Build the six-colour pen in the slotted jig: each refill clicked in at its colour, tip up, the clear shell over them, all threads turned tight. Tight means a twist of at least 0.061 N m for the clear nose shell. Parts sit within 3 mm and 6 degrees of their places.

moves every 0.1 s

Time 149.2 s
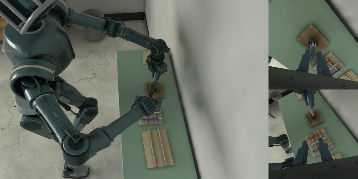C552 R516739424512574566598500482028e452689340 L526757472501600499560499420017e470715521

L500500501500524500500
L500500500500524500500
L499500500500525500500
L499500501500525500500
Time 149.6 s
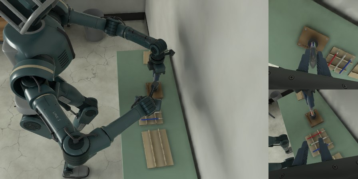C552 R516739424512574566598500482028e452689340 L526757472501600499525499403018e470713522

L500500501500524500500
L500500501500524500500
L500500500501524500500
L500500500501524500500
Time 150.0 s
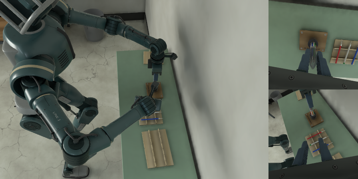C552 R516739424512574566598500482028e452689340 L527757472501600499491499400017e470712523

L500500501500523500500
L499501501500515500500
hold
hold
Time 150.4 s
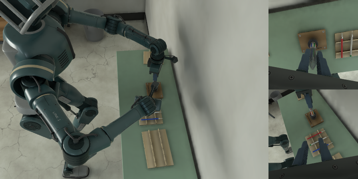C552 R516739424512574566598500482028e452689340 L526757472501600499469499405018e471712523

L500500501
L500500501500500500511
hold
hold
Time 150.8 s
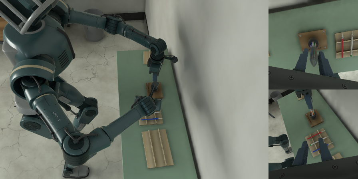C552 R516739424512574566598500482028e452689340 L526757473501600499469499405026e471712524

hold
L500500500500497500500
L500500500500481500500
L500500500500463500500
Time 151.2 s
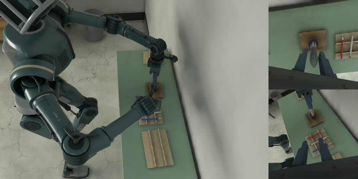C552 R516739424512574566598500482028e452689340 L526757473501600499473499404029e471712524

L500501500500454501500
L500501500500452501500
L500500500501452500500
L499500500501455500500
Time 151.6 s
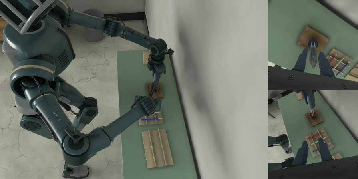C552 R516739424512574566598500482028e452689340 L527757473501600499545499411029e470715522

L499500500500471500500
L500500500500488500500
hold
L500500500500500500494
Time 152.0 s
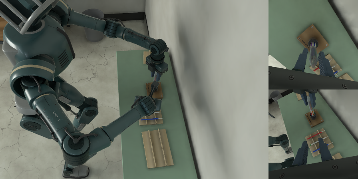C552 R516739424512574566598500482028e452689340 L526757473501600500567499426029e469716521

hold
L500500500500501500494
hold
L500500500500500500494
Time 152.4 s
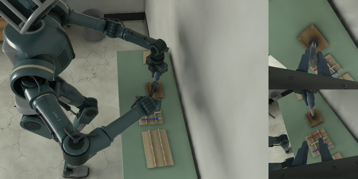C552 R516739424512574566598500482028e452689340 L526757473501600500566499425018e469716521

hold
L500500500500501500494
L500500500500510500500
L500500500500519500500
